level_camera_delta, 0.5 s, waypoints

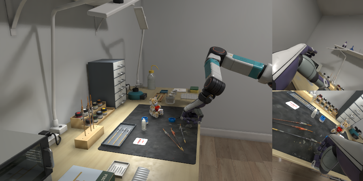R 264 427 934, 5 100 -8, -88 8 47, 3, tips 18 32 104, 18 63 105, 6 38 98, -9 31 78, -18 32 70. L 464 87 599, -84 11 53, 53 41 74, 93, tips 15 10 122, 21 -103 119, 4 -105 123, -13 -106 119, -28 -101 98. Camera 440, -1 25 97, 100 3 0

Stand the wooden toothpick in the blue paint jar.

R509516504488500498501t501499500i500500500m499500503r500500499l500501501 L499500501
